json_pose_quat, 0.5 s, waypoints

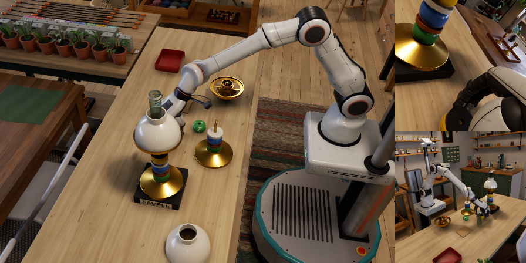R 722 192 32, -1 -1 -100, 76 65 -1, 62, tips 21 25 177, 34 107 178, 8 109 178, -14 57 94, -30 55 84. Base. Camera 459 1119 1052, 11 -70 -71, -98 -18 2
{"arm": {"position": [0.722, 0.192, 0.032], "rotation": [0.005, -0.416, -0.909, 0.005], "gripper": 0.062, "thumb": [0.021, 0.025, 0.177], "index": [0.034, 0.107, 0.178], "middle": [0.008, 0.109, 0.178], "ring": [-0.014, 0.057, 0.094], "little": [-0.030, 0.055, 0.084]}, "base": [0.000, 0.000, 0.000]}

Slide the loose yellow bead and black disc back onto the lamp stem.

{"arm": {"position": [0.722, 0.193, 0.027], "rotation": [0.004, -0.417, -0.909, 0.004], "gripper": 0.049, "thumb": [0.021, 0.027, 0.177], "index": [0.034, 0.097, 0.178], "middle": [0.009, 0.099, 0.178], "little": [-0.030, 0.055, 0.085]}}
